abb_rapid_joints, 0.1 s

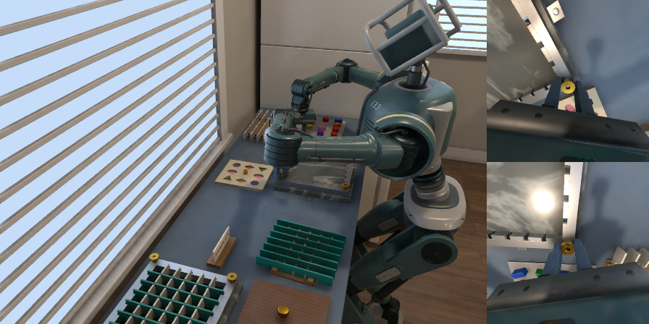R joints 83 51 -85 119 -94 92 141, 391 -189 55, 0 0 -100, 96 29 0, 23. L joints 99 32 -103 114 93 -79 -139, 389 89 55, 0 0 -100, 64 77 0, 24. Torso joints 287. Base. Camera 121 1239 799, 28 -81 -51, -95 -32 -1
T_ROB_R: MoveAbsJ [82.5,51.3,-84.9,119.1,-94.4,91.7,140.7], vmax, fine, tool0;
T_ROB_R: g_MoveTo 23.0;
T_ROB_L: MoveAbsJ [98.6,32.0,-103.2,113.7,93.2,-79.1,-139.1], vmax, fine, tool0;
T_ROB_L: g_MoveTo 23.8;
Set_torso [286.6];
Set_base [0.0,0.0,0.0];

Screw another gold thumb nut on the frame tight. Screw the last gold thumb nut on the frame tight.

T_ROB_R: g_MoveTo 34.0;
T_ROB_L: g_MoveTo 38.8;
